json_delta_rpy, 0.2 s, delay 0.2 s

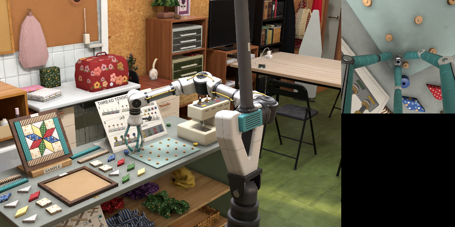R 727 -9 788, 0 0 -100, -51 86 0, 27, tips 0 -20 199, 17 10 200, -17 9 200. Base. Camera -893 1388 1717, 66 -68 -32, -71 -70 1

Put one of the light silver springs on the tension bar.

{"arm": {"grip": 0.11, "thumb": {"thumb_x": 0.0, "thumb_y": 3.9, "thumb_z": 1.0}, "index": {"index_x": -5.0, "index_y": -3.1, "index_z": 0.1}, "middle": {"middle_x": 5.0, "middle_y": -3.1, "middle_z": 0.1}}}
